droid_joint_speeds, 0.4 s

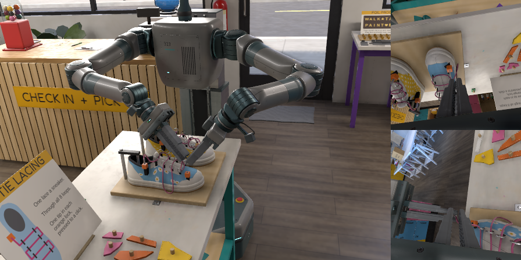R joints 86 6 -90 81 -98 38 -103, 684 260 987, 24 74 -63, 10 -66 -75, 14. L joints 79 55 -75 84 -64 73 -59, 677 287 973, 9 -63 -77, 99 13 0, 5. Torso joints 678. Base. Camera 1606 740 1574, -82 -38 -43, -40 92 -6

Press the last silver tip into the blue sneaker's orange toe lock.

[0.00, 0.00, 0.00, 0.01, -0.01, 0.00, 0.01, 1.00, 0.00, 0.00, 0.00, 0.00, 0.00, 0.00, 0.00, 1.00, 0.000, 0.000, 0.000, 0.000]
